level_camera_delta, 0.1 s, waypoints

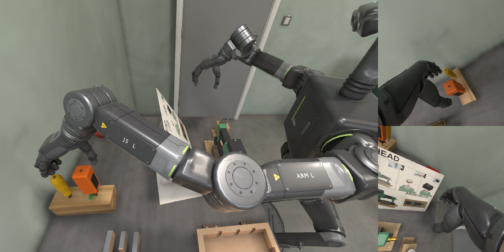R 104 358 670, 0 100 0, -98 0 18, 72, tips 15 4 124, 21 90 125, 4 90 125, -12 91 122, -28 92 108. L -274 404 270, 1 100 0, 99 -1 13, 77, tips 15 -1 124, 21 -93 125, 4 -93 125, -12 -94 122, -28 -95 107. Base. Camera 675, 6 67 74, 100 -8 0

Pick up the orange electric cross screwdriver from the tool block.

R500500500500500500499t500500500i500500500m500500500r500500500l500501500 L500511500500500501501t500500500m500500500r500500500l500499500 B501500499
